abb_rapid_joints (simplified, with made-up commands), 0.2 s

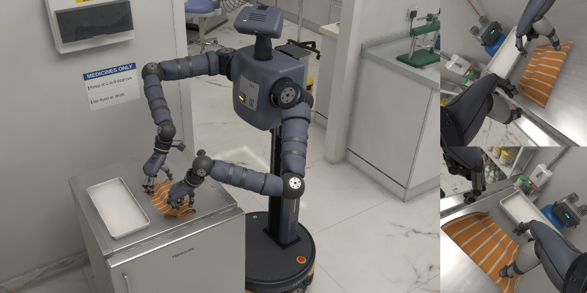R joints 91 19 -112 95 58 -55 79, 549 2 65, -14 4 -99, 97 21 -13, 88, tips 15 -5 124, 24 99 125, 7 98 125, -10 41 65, -22 40 59. L joints 40 40 -39 101 59 -77 4, 541 175 81, -14 -1 -99, -79 60 11, 30, tips 15 -24 124, 23 -69 126, 7 -69 125, -10 -41 65, -22 -39 59. Torso joints 738. Base. Camera 1098 1313 1174, -45 -70 -55, -83 55 -3
T_ROB_R: MoveAbsJ [90.5,19.3,-111.6,94.9,58.3,-55.4,79.3], v10, fine, tool0;
T_ROB_R: g_MoveTo 88.4;
T_ROB_R: Set_thumb [14.9,-5.0,124.3];
T_ROB_R: Set_index [23.5,98.7,125.2];
T_ROB_R: Set_middle [6.8,98.2,125.3];
T_ROB_R: Set_ring [-10.1,41.0,64.8];
T_ROB_R: Set_little [-21.7,39.5,58.7];
T_ROB_L: MoveAbsJ [40.3,39.7,-38.8,101.3,59.0,-77.0,4.0], v10, fine, tool0;
T_ROB_L: g_MoveTo 30.0;
T_ROB_L: Set_thumb [14.8,-24.4,124.4];
T_ROB_L: Set_index [23.4,-69.4,125.7];
T_ROB_L: Set_middle [6.6,-69.4,125.3];
T_ROB_L: Set_ring [-10.0,-40.9,64.7];
T_ROB_L: Set_little [-21.9,-39.4,58.7];
Set_torso [738.2];
Set_base [0.0,0.0,0.0];

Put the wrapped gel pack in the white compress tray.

T_ROB_R: MoveAbsJ [90.0,14.0,-112.0,98.7,49.5,-66.5,97.1], v200, fine, tool0;
T_ROB_R: g_MoveTo 88.7;
T_ROB_R: Set_thumb [15.2,-4.9,124.7];
T_ROB_R: Set_middle [6.8,97.7,125.2];
T_ROB_R: Set_ring [-10.1,41.0,65.4];
T_ROB_R: Set_little [-21.5,39.6,59.4];
T_ROB_L: MoveAbsJ [33.7,48.4,-33.9,110.4,60.0,-72.2,4.3], v300, fine, tool0;
T_ROB_L: g_MoveTo 29.6;
T_ROB_L: Set_thumb [14.8,-24.1,124.2];
T_ROB_L: Set_index [23.4,-69.0,125.6];
T_ROB_L: Set_middle [6.6,-69.3,125.4];
T_ROB_L: Set_ring [-10.0,-41.0,65.4];
T_ROB_L: Set_little [-20.9,-39.4,59.5];
Set_torso [737.3];
Set_base [-0.1,0.0,0.0];
